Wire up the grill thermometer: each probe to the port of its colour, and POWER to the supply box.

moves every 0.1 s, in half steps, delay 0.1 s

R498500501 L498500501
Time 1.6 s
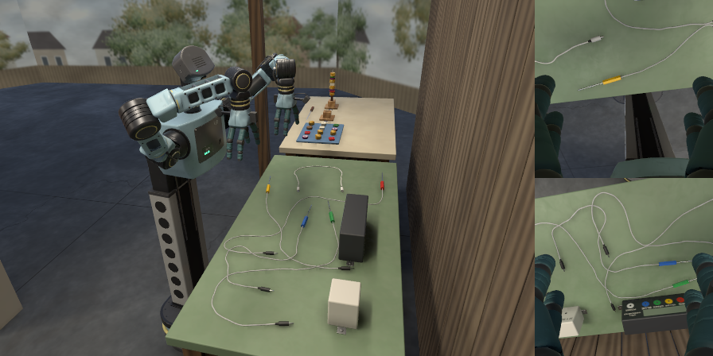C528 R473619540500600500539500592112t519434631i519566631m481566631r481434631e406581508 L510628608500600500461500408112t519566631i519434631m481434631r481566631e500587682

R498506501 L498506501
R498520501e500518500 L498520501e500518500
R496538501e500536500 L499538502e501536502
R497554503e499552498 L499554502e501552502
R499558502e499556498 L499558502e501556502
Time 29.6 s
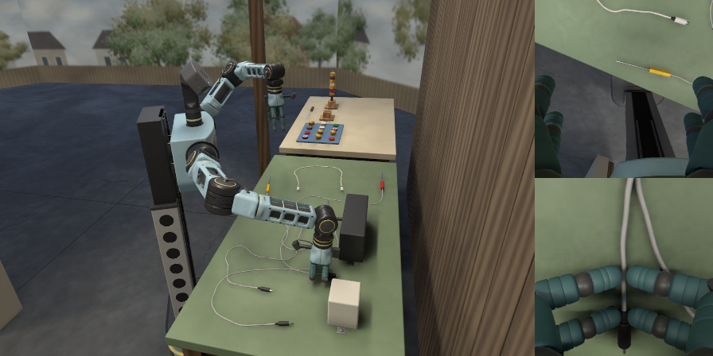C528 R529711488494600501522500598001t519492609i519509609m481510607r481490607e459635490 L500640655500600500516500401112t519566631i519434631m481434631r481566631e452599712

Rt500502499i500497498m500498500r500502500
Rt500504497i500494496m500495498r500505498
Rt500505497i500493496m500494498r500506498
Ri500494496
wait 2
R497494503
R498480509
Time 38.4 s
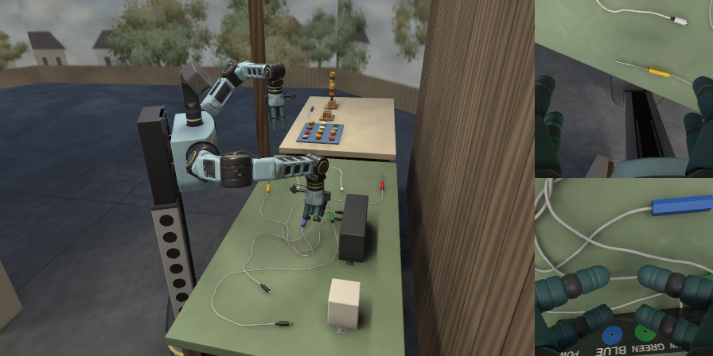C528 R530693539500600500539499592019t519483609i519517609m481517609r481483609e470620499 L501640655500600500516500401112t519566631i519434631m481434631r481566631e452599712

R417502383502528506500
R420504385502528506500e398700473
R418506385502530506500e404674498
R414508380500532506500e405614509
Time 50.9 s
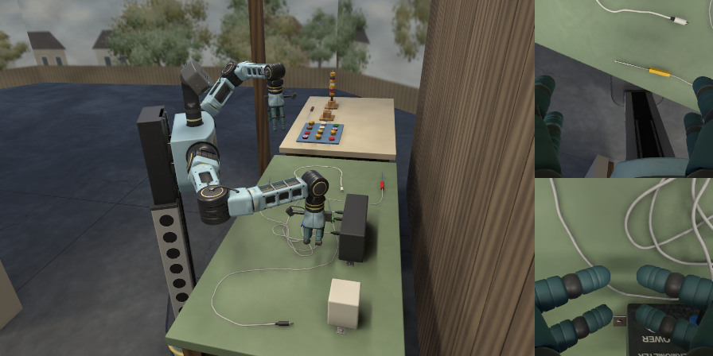C528 R526693506501600501523499597017t519483609i519517609m481517609r481483609e453640488 L501640655500600500516500401112t519566631i519434631m481434631r481566631e452599712

R439504371498490507500e451578503
R437502372498490507500e460558504
R437502372498490507500e464536503
R439504371498490507500e469514500
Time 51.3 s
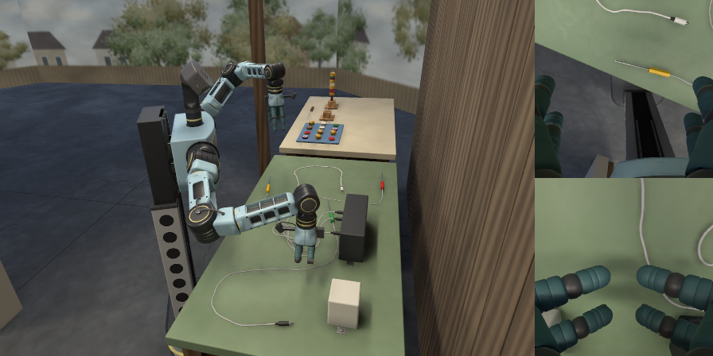C528 R517693486499600501517499599017t519483609i519517609m481517609r481483609e445656488 L501640655500600500516500401112t519566631i519434631m481434631r481566631e452599712

R439504371497488505500e475504498
R437504372497488505500e479498497
R438504374497490505500
R436506376497492505500
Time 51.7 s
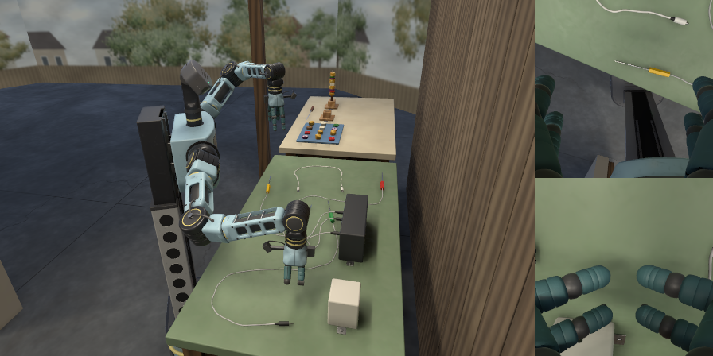C528 R506694462496600502510499600017t519483609i519517609m481517609r481483609e439658488 L500640655500600500516500401112t519566631i519434631m481434631r481566631e452599712

R437504378497492505500
R444504391
R454504411497494503500
R468502440
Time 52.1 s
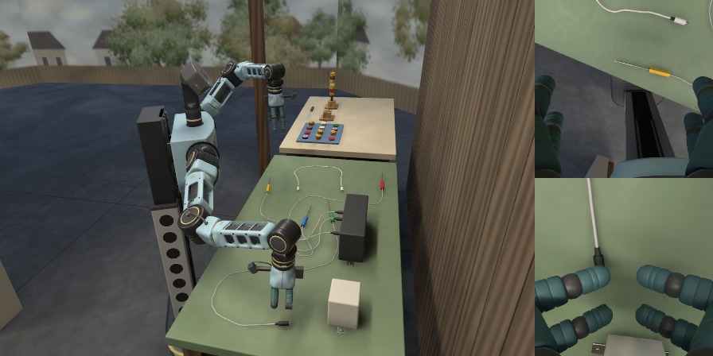C528 R498694445494600502506499600017t519483609i519517609m481517609r481483609e440656488 L500640655500600500516500401112t519566631i519434631m481434631r481566631e452599712

R481502466
hold
hold
R498498501
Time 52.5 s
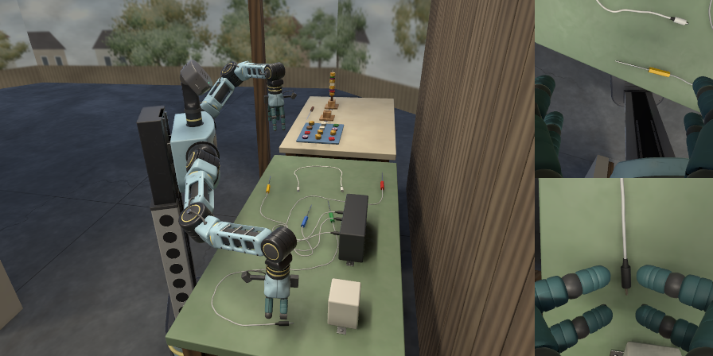C528 R495695439493600501505500600017t519483609i519517609m481517609r481483609e441654487 L500640655500600500516500401112t519566631i519434631m481434631r481566631e452599712

hold
R496502501
R490514503
R482532503500498500500
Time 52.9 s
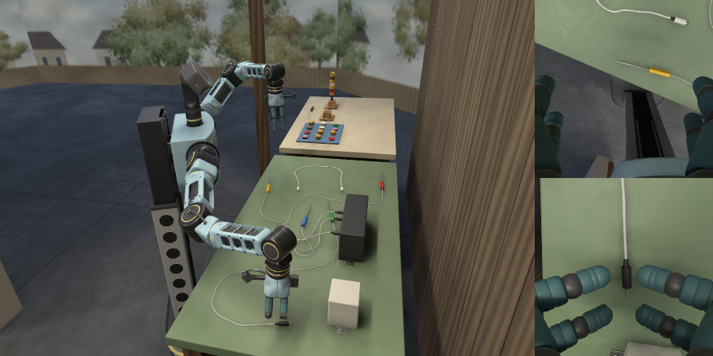C528 R495695439493600500505500600017t519483609i519517609m481517609r481483609e440654487 L501640655500600500516500401112t519566631i519434631m481434631r481566631e452599712

R474554505500494500500
R470570506500492500500
R478570504
R486560504
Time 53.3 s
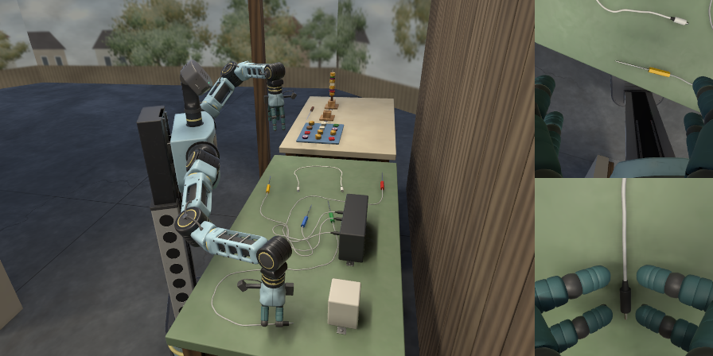C528 R491704440493600500502500600017t519483609i519517609m481517609r481483609e437658488 L500640655500600500516500401112t519566631i519434631m481434631r481566631e452599712

R494546502
R497534503
R499520502
hold
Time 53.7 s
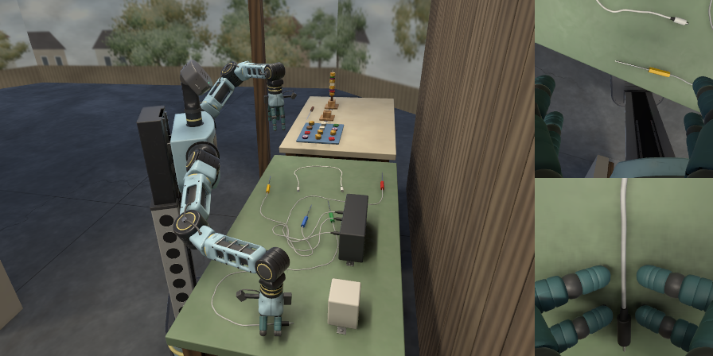C528 R490711440493600500501500600017t519483609i519517609m481517608r481483608e435661489 L500640655500600500516500401112t519566631i519434631m481434631r481566631e452599712

hold
Rt500505500i500495500m500496502r500504502
hold
Rt500505500i500495500r500504502
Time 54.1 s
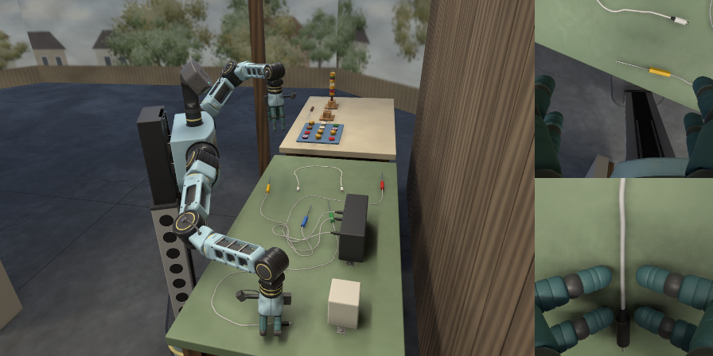C528 R490711440494600500501500600011t519486609i519514609m481514608r481486608e435662489 L500640655500600500516500401112t519566631i519434631m481434631r481566631e452599712

Rt500505500i500495500m500496501r500504501
Rt500505500i500495500m500496501r500504501
Rt500505500i500495500m500496501r500504501
Rt500505500i500495500m500501502r500499502
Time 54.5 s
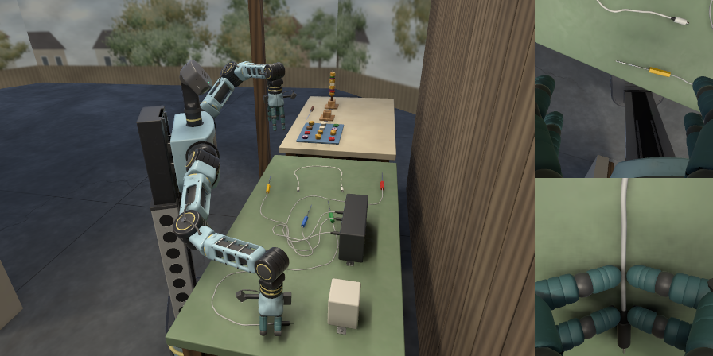C528 R490711440494600500501500600002t519491609i519509609m481510608r481490608e435662489 L500640655500600500516500401112t519566631i519434631m481434631r481566631e452599712

Rt500501500i500498499m500500501r500500501
Rt500502498i500496497m500497499r500504499
Rt500504496i500493494m500494497r500506497
Ri500493495m500493497r500507497
hold
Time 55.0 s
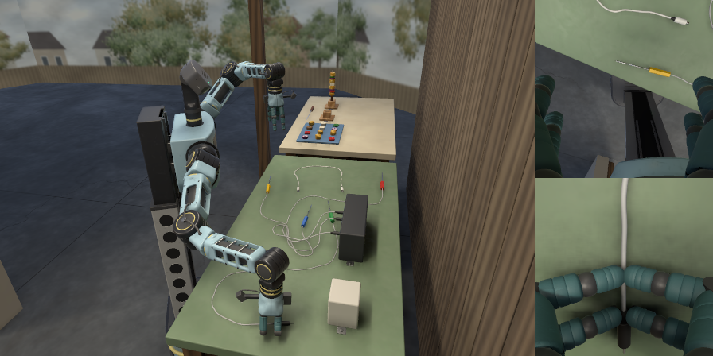C528 R490711440494600500501500600000t519494609i519507609m481509607r481491607e435662489 L500640655500600500516500401112t519566631i519434631m481434631r481566631e452599712

hold
R499492504
R500476508
R503446520
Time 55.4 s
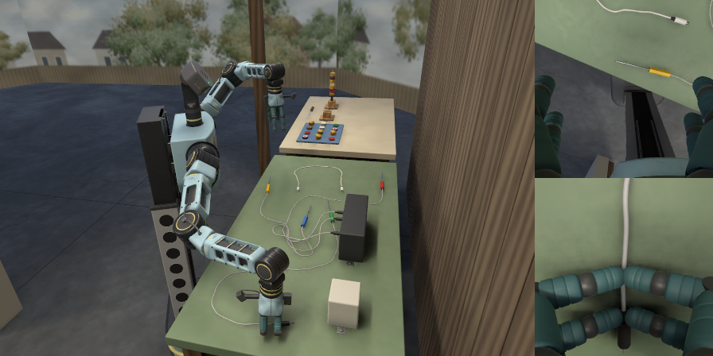C528 R490711441494600500501500600000t519494608i519506609m481508608r481491608e435662489 L500640655500600500516500401112t519566631i519434631m481434631r481566631e452599712

R506422531500502500500
R514414552499504498500e491486496
R522424575499506498500e486484495
R531450601499508498500e485498500
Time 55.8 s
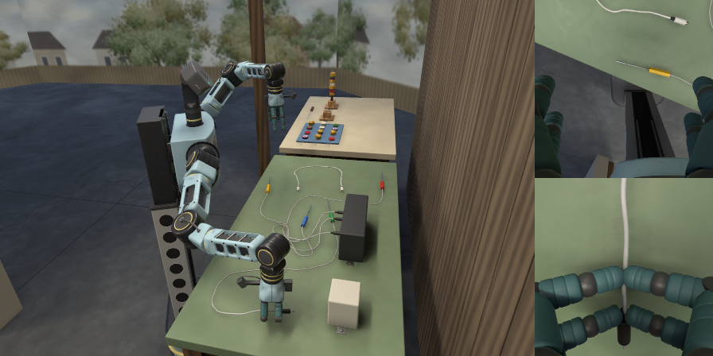C528 R491701445494600500502501600000t519494608i519506609m481508608r481491608e434661489 L500640655500600500516500401112t519566631i519434631m481434631r481566631e452599712

R538476620501508498500e487498499
R544494633501508498500e492500500
R545500639503508497500e502498499
R546502641503510497500e510498499
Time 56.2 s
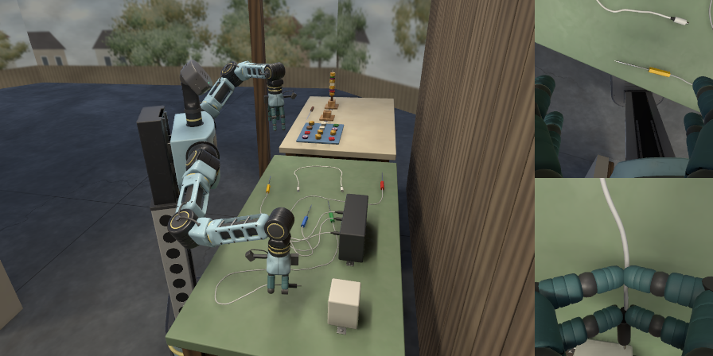C528 R498695462495600499506502600000t519494608i519506609m481508608r481491608e431660489 L500640655500600500516500401112t519566631i519434631m481434631r481566631e452599712

R546504641503510497500e518494497
R546504641503512495500
R546504641503510495500
R546502641503510495500
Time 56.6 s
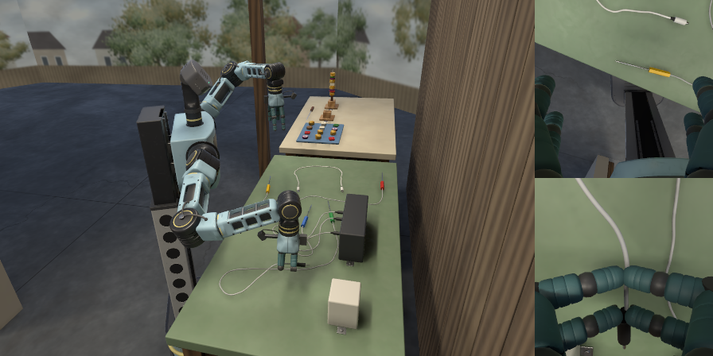C528 R507695488497600499513502599000t519494608i519506609m481508608r481491608e435658488 L501640655500600500516500401112t519566631i519434631m481434631r481566631e452599712

R546502641503510495500
R548502640503510495500
R548502640503510495500
R547502639501510496500
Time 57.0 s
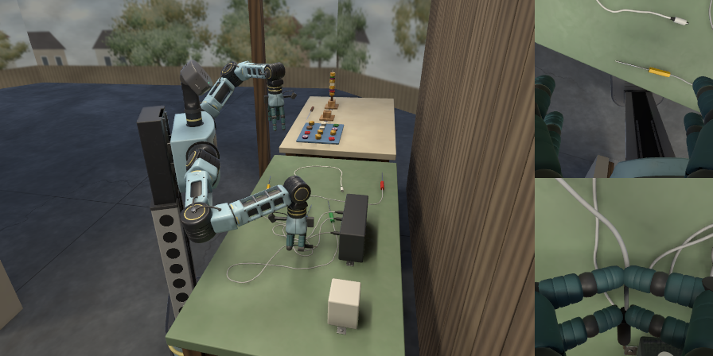C528 R514696508499600498518502598000t519494608i519506609m481508608r481491608e442653487 L501640655500600500516500401112t519566631i519434631m481434631r481566631e452599712

R545502637501510498500
R549504636501510498500
R553510631503508497500
R567524604503508497500
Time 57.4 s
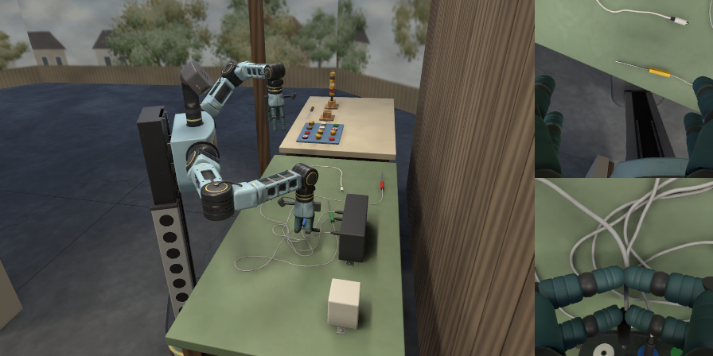C528 R523696533500600497524502597000t519494608i519506609m481508608r481491608e463630493 L501640655500600500516500401112t519566631i519434631m481434631r481566631e452599712

R577534573
R574538536e572464560
R559532513503502495500e549478545
R535520501e525488524
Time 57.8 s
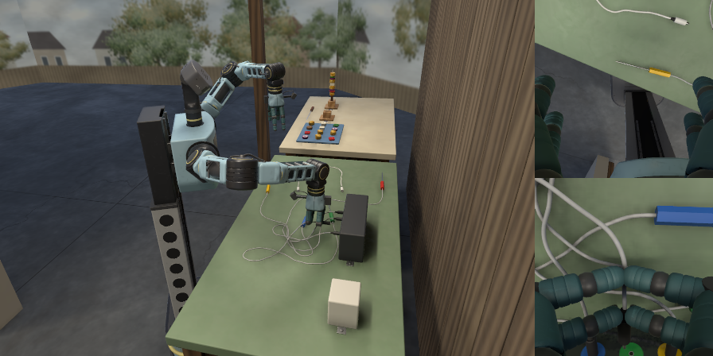C528 R533700544500600498526502596000t519494608i519506609m481508608r481491608e475622502 L501640655500600500516500401112t519566631i519434631m481434631r481566631e452599712

Re511494511
hold
hold
hold
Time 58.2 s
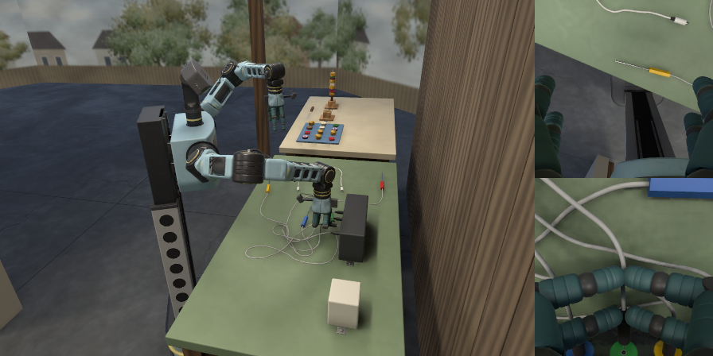C528 R538703544502600499527501596000t519494608i519506609m481508608r481491608e478620505 L500640655500600500516500401112t519566631i519434631m481434631r481566631e452599712

hold
R501500498501500502500
R507500496e507492511
R509502496501498504500e510488514
R509500496e508486514
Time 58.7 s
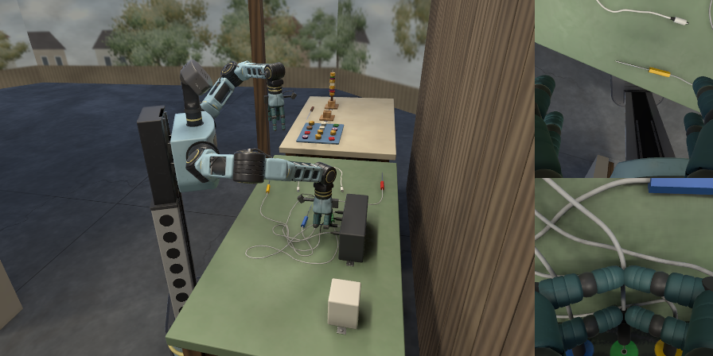C528 R539703544501600499527501596000t519494608i519506609m481508608r481491608e479620506 L501640655500600500516500401112t519566631i519434631m481434631r481566631e452599712

R510500497
R510500497
R510500497
R510500497
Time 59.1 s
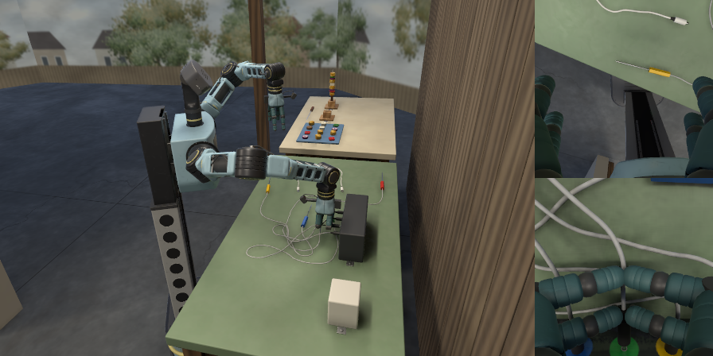C528 R541703543500600499526501597000t519494608i519506609m481508608r481491608e480619507 L500640655500600500516500401112t519566631i519434631m481434631r481566631e452599712

hold
hold
hold
hold
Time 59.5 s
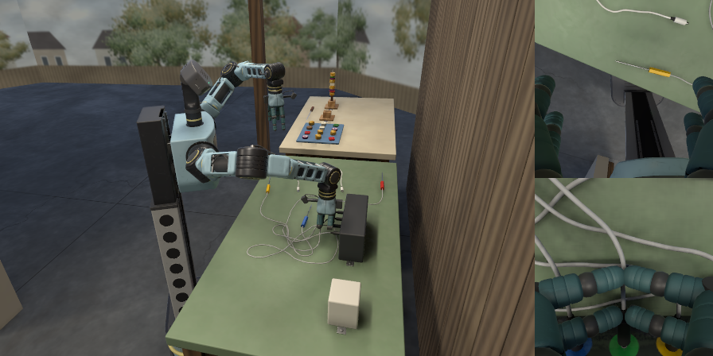C528 R542703543500600499526501597000t519494608i519506609m481508608r481491608e481619508 L501640655500600500516500401112t519566631i519434631m481434631r481566631e452599712

hold
R506500498
R510500497
R514500496
R515500496
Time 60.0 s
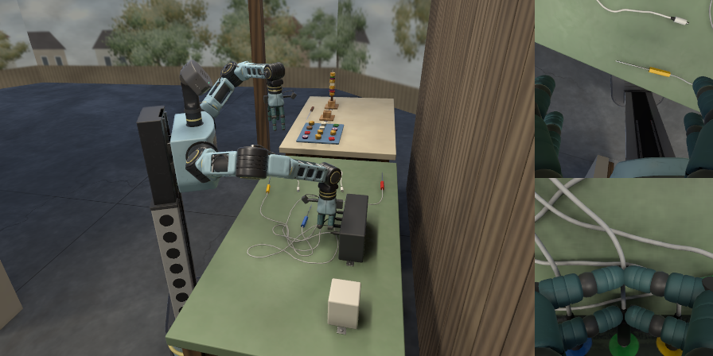C528 R542703543500600499526501597000t519494608i519506609m481508608r481491608e481619508 L500640655500600500516500401112t519566631i519434631m481434631r481566631e452599712

R519500495
R521500494
hold
hold
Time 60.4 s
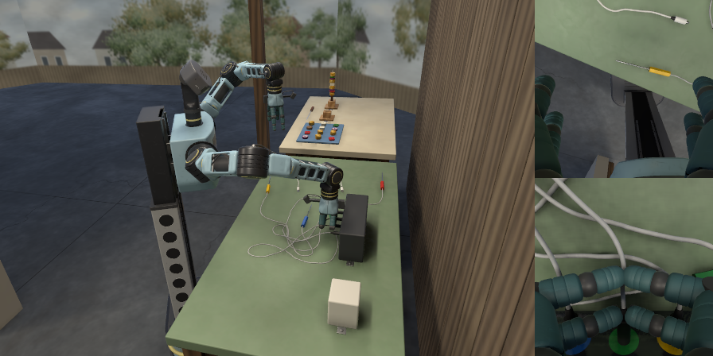C528 R543703543500600499526501597000t519494608i519506609m481508608r481491608e482619509 L500640655500600500516500401112t519566631i519434631m481434631r481566631e452599712

hold
hold
R507502496
R501502498
R498502501
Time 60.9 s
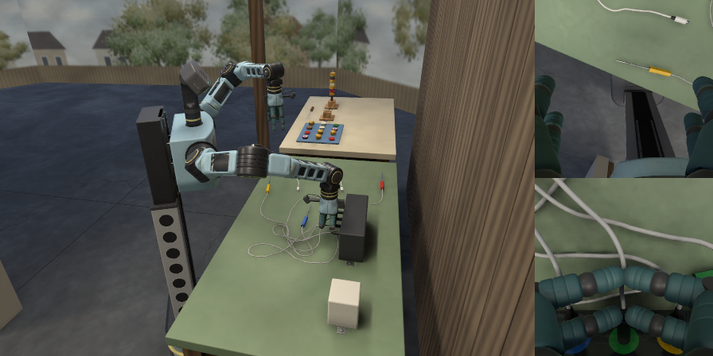C528 R543703543501600499526501597000t519494608i519506609m481508608r481491608e482619509 L500640655500600500516500401112t519566631i519434631m481434631r481566631e452599712

R496502501
R496502501
hold
hold
hold
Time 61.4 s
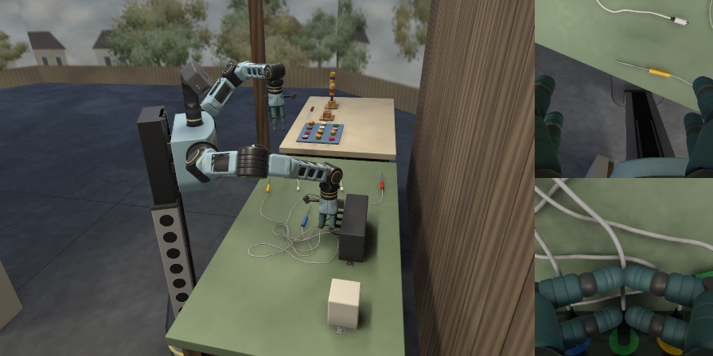C528 R543703543500600499526501597000t519494608i519506609m481508608r481491608e481619509 L501640655500600500516500401112t519566631i519434631m481434631r481566631e452599712

Rt500503498i500496496m500496497r500504497
Rt500497500i500501499m500501499r500499499
Rt500491500i500508500m500507500r500494500
Rt500490501i500510501m500508501r500492501
Rt500492501i500509501m500508501r500492501
Rr500495501
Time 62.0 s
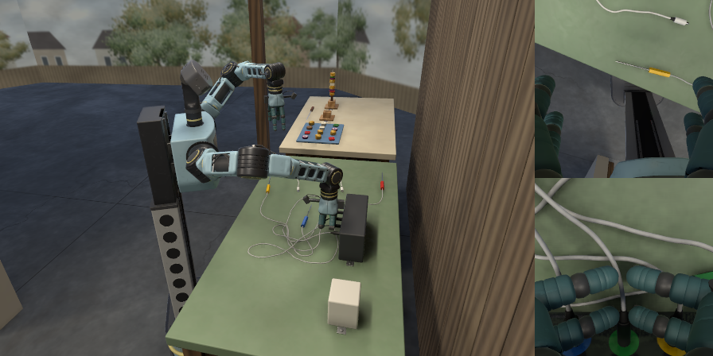C528 R543703543500600499526501597009t519487609i519512609m481513608r481487608e481619509 L501640655500600500516500401112t519566631i519434631m481434631r481566631e452599712

Rm500502500r500498500
hold
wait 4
R498492501
R494478502
